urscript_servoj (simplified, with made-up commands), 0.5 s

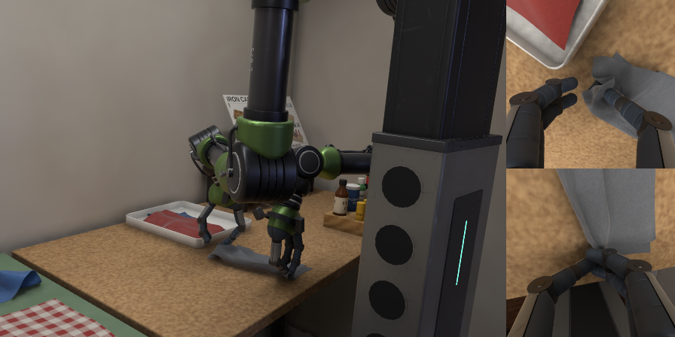R joints -68 -21 112 15 -66 146, 167 30 830, 3 -19 -98, 15 -97 19, 0, tips 0 -3 141, 12 3 143, -12 6 145. L joints -25 -6 101 29 -107 71, 370 55 844, 12 10 -99, -75 -65 -16, 33, tips 0 26 146, 12 -24 147, -12 -24 147. Torso joints 715. Base. Camera -419 752 1226, 69 -70 -19, -71 -71 6
right: servoj([-1.1918, -0.3717, 1.9605, 0.2700, -1.1548, 2.5547])
right: rq_move(255)
right: set_thumb([0.000, -0.003, 0.141])
right: set_index([0.012, 0.003, 0.143])
right: set_middle([-0.012, 0.006, 0.145])
left: servoj([-0.4280, -0.0974, 1.7665, 0.5102, -1.8699, 1.2452])
left: rq_move(189)
left: set_thumb([0.000, 0.026, 0.146])
left: set_index([0.012, -0.024, 0.147])
left: set_middle([-0.012, -0.024, 0.147])
set_torso([0.715])
set_base([0.000, 0.000, 0.0000])

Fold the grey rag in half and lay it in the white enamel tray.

right: rq_move(254)
right: set_thumb([0.000, 0.009, 0.135])
right: set_index([0.012, -0.004, 0.140])
right: set_middle([-0.012, -0.006, 0.139])
left: servoj([-0.3771, -0.1498, 1.8596, 0.6006, -1.7476, 1.5603])
left: rq_move(178)
left: set_thumb([0.000, 0.028, 0.146])
left: set_index([0.012, -0.027, 0.147])
left: set_middle([-0.012, -0.027, 0.147])
set_base([0.000, 0.000, 0.0001])
